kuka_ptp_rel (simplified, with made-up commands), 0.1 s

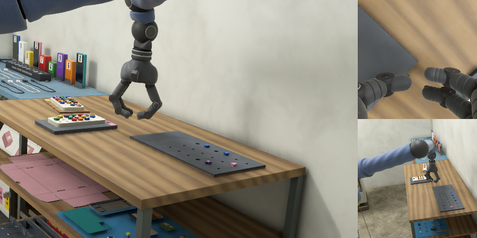R joints -8 110 -4 109 -69 16 44, 558 -689 67, 3 5 -100, 36 93 6, 16, tips 0 -20 159, 15 19 160, -15 18 160. Torso joints 613. Base. Camera -1002 -502 429, 95 -20 -22, -18 -98 9

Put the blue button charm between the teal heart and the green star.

PTP_REL {A1 3.29, A2 -0.10, A3 -3.95, A4 -1.12, A5 0.00, A6 -0.13, A7 -1.01}
